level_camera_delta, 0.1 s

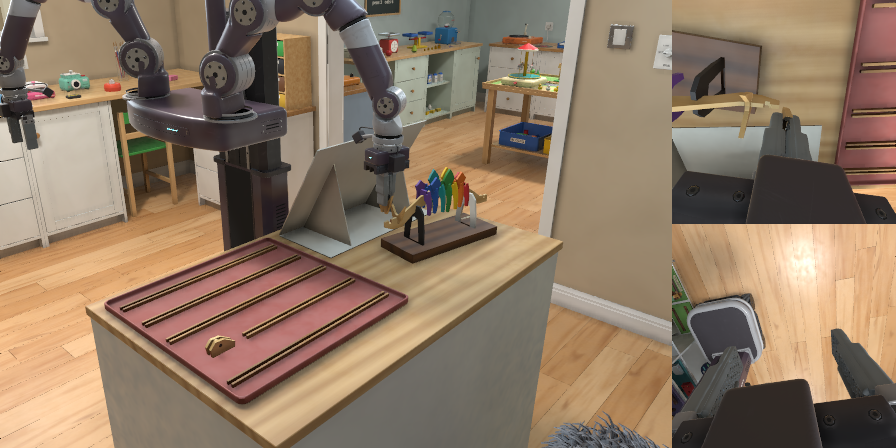R -891 452 1683, 0 100 0, -74 0 68, 94. L 113 491 1315, -1 100 0, -83 -1 -56, 5. Base. Camera 650, 0 39 92, 100 0 0

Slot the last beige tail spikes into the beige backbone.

R500500500500500500500 L514514513500497499495 B500500500
